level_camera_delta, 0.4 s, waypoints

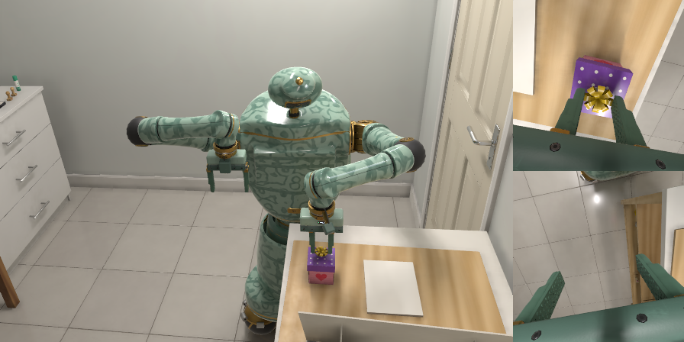R -127 817 1242, 0 100 -1, 100 0 -9, 93. L 129 894 1035, 1 100 0, -99 1 13, 35. Base. Camera 1005, -3 52 85, 100 5 0

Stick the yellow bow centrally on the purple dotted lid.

R500500500 L500504500500500500490 B500500500
